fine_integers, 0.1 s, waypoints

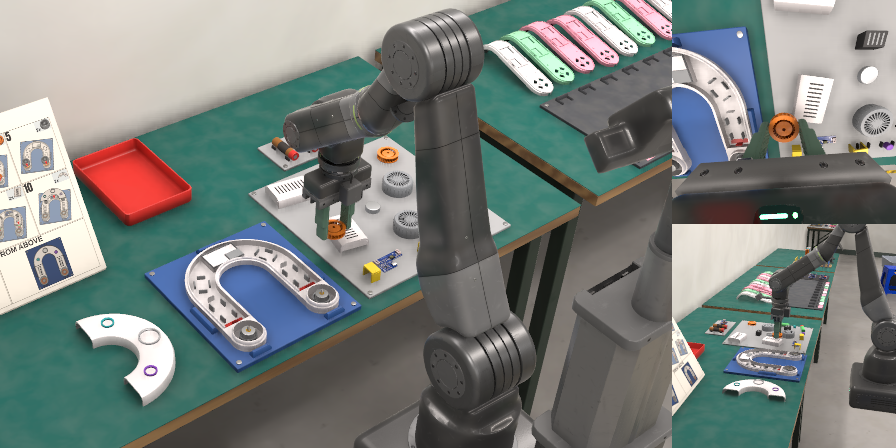R 485 -82 64, 1 0 -100, 1 -100 0, 41. Base. Camera -643 893 1259, 59 -51 -62, -62 -78 6
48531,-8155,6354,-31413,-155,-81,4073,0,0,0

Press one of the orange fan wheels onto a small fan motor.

42728,-1977,6223,-31380,-1005,-58,3568,-7,38,-1
